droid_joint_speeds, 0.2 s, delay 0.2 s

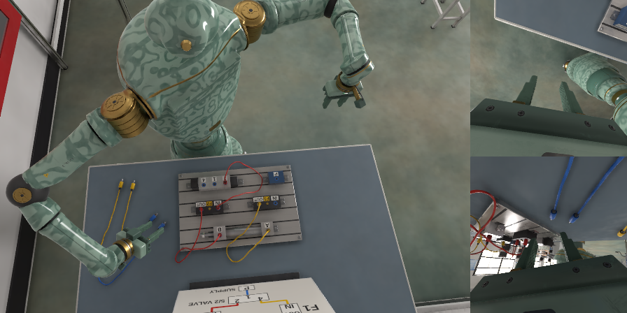R joints 115 98 -143 97 158 -81 62, 279 -417 874, -4 74 -67, -90 -32 -30, 46. L joints 88 70 -76 116 129 -118 -130, 420 341 1020, 1 0 -100, -58 -81 0, 46. Torso joints 329. Base. Camera 535 -291 1904, -23 25 -94, 70 72 2

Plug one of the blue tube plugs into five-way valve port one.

[-0.33, -0.05, 0.37, 0.34, -0.78, 0.17, 0.76, 0.59, 0.01, 0.00, 0.00, 0.01, 0.01, -0.01, 0.01, 0.59, -0.002, 0.000, 0.000, 0.00]
